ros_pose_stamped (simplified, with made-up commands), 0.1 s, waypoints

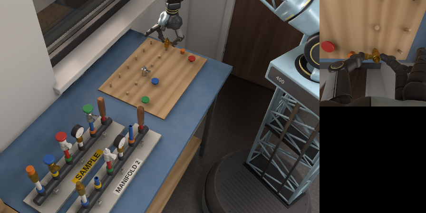R 149 -725 73, 2 -4 -100, 42 -91 5, 39, tips 0 -33 175, 30 120 161, 0 30 178, -30 118 163. Base. Camera 1024 362 1154, -40 -52 -75, -81 59 2
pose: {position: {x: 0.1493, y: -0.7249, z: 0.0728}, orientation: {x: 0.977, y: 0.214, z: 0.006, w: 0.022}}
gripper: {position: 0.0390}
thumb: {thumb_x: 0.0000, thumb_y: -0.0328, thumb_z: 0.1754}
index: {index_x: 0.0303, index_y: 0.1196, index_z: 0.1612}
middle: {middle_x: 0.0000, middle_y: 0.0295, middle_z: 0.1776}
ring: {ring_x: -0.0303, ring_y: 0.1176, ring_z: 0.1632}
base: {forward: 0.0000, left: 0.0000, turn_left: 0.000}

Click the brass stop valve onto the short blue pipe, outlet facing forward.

pose: {position: {x: 0.1492, y: -0.7253, z: 0.0880}, orientation: {x: 0.977, y: 0.214, z: 0.006, w: 0.022}}
gripper: {position: 0.0240}
thumb: {thumb_x: 0.0000, thumb_y: -0.0029, thumb_z: 0.1637}
index: {index_x: 0.0303, index_y: 0.1098, index_z: 0.1688}
middle: {middle_x: 0.0000, middle_y: -0.0145, middle_z: 0.1560}
ring: {ring_x: -0.0303, ring_y: 0.1087, ring_z: 0.1697}
base: {forward: 0.0002, left: 0.0000, turn_left: -0.001}
